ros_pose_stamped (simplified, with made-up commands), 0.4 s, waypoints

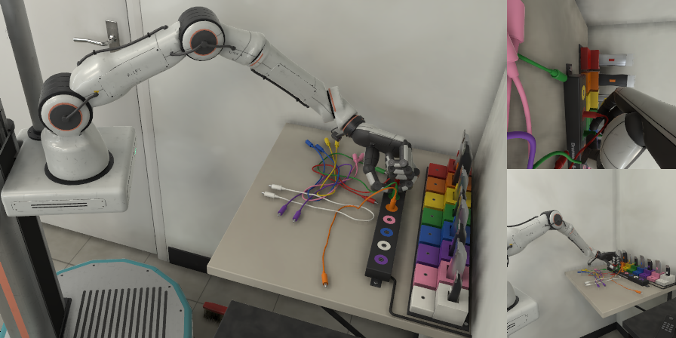R 867 -105 44, 4 -81 -59, 99 -6 14, 0, tips 23 51 153, 26 83 156, 9 62 97, -14 58 88, -31 57 79. Base. Camera 392 -1119 919, 8 79 -61, 100 -9 2
pose: {position: {x: 0.8669, y: -0.1053, z: 0.0443}, orientation: {x: 0.671, y: 0.588, z: -0.282, w: 0.354}}
gripper: {position: 0.0000}
thumb: {thumb_x: 0.0234, thumb_y: 0.0511, thumb_z: 0.1531}
index: {index_x: 0.0256, index_y: 0.0827, index_z: 0.1556}
middle: {middle_x: 0.0093, middle_y: 0.0619, middle_z: 0.0969}
ring: {ring_x: -0.0139, ring_y: 0.0577, ring_z: 0.0877}
little: {little_x: -0.0308, little_y: 0.0567, little_z: 0.0794}
base: {forward: 0.0000, left: 0.0000, turn_left: 0.000}

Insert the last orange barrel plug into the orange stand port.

pose: {position: {x: 0.8729, y: -0.0829, z: 0.0856}, orientation: {x: 0.682, y: 0.589, z: -0.249, w: 0.355}}
gripper: {position: 0.0107}
thumb: {thumb_x: 0.0245, thumb_y: 0.0439, thumb_z: 0.1547}
index: {index_x: 0.0251, index_y: 0.0891, index_z: 0.1565}
middle: {middle_x: 0.0083, middle_y: 0.0615, middle_z: 0.1058}
ring: {ring_x: -0.0139, ring_y: 0.0572, ring_z: 0.0934}
little: {little_x: -0.0297, little_y: 0.0554, little_z: 0.0846}
